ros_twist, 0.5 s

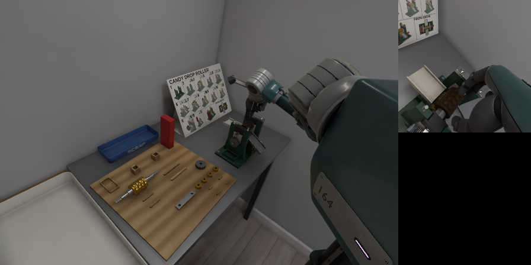R -26 -601 219, 1 0 -100, -56 -83 -1, 35, tips 15 22 124, 23 72 125, 6 72 125, -10 40 66, -21 39 60. Base. Camera 351 146 703, -18 -78 -60, -98 14 11

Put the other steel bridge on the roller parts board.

twist: {linear: {x: -0.108, y: -0.100, z: -0.028}, angular: {x: 0.00, y: 0.00, z: -0.46}}
gripper: {position: 0.035}
thumb: {thumb_x: 0.000, thumb_y: 0.000, thumb_z: 0.000}
index: {index_x: 0.000, index_y: 0.000, index_z: 0.000}
middle: {middle_x: 0.000, middle_y: 0.000, middle_z: 0.000}
ring: {ring_x: 0.000, ring_y: 0.000, ring_z: 0.000}
little: {little_x: 0.000, little_y: 0.000, little_z: 0.000}
cmd_vel: {linear: {x: 0.000, y: 0.000}, angular: {z: 0.000}}
